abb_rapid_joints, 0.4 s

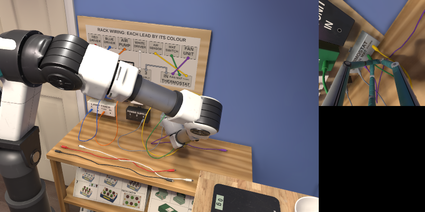R joints 31 65 -81 82 -35 -21 -60, 615 -446 837, 78 -3 -62, -62 2 -78, 0, tips 0 -1 198, 4 4 200, -4 4 200. Torso joints 514. Base. Camera -521 -507 1629, 86 12 -50, 17 -99 4
MoveAbsJ [31.2,65.1,-80.6,82.1,-34.8,-21.0,-59.7], vmax, fine, tool0;
g_MoveTo 0.0;
Set_thumb [0.0,-1.1,197.5];
Set_index [3.7,4.3,200.2];
Set_middle [-4.5,3.7,200.0];
Set_torso [513.9];
Set_base [0.0,0.0,0.0];

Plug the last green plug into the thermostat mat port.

MoveAbsJ [32.8,64.1,-81.1,80.3,-33.4,-20.1,-60.8], vmax, fine, tool0;
g_MoveTo 56.6;
Set_thumb [0.0,25.1,185.0];
Set_index [-33.7,-19.3,176.3];
Set_middle [32.8,-19.0,176.6];
Set_base [0.1,0.1,0.0];
